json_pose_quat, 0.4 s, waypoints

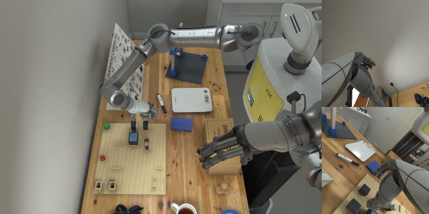R 541 -213 126, -1 -1 -100, -100 0 1, 74, tips 11 6 134, 26 96 135, 7 96 135, -10 43 71. L 385 289 659, 49 3 -87, -87 -1 -49, 104, tips 9 10 133, 25 -112 135, 6 -113 135, -11 -113 131. Base. Camera 571 541 1229, -9 -58 -81, -99 16 0
{"right": {"position": [0.541, -0.213, 0.126], "rotation": [0.006, 0.708, -0.706, -0.003], "gripper": 0.074, "thumb": [0.011, 0.006, 0.134], "index": [0.026, 0.096, 0.135], "middle": [0.007, 0.096, 0.135], "ring": [-0.010, 0.043, 0.071]}, "left": {"position": [0.385, 0.289, 0.659], "rotation": [0.189, -0.691, 0.677, -0.168], "gripper": 0.104, "thumb": [0.009, 0.010, 0.133], "index": [0.025, -0.112, 0.135], "middle": [0.006, -0.113, 0.135], "ring": [-0.011, -0.113, 0.131]}, "base": [0.000, 0.000, 0.000]}

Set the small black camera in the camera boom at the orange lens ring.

{"right": {"position": [0.602, -0.146, 0.097], "rotation": [0.000, 0.645, -0.764, 0.004]}, "left": {"position": [0.384, 0.289, 0.659], "rotation": [0.189, -0.691, 0.677, -0.169]}}
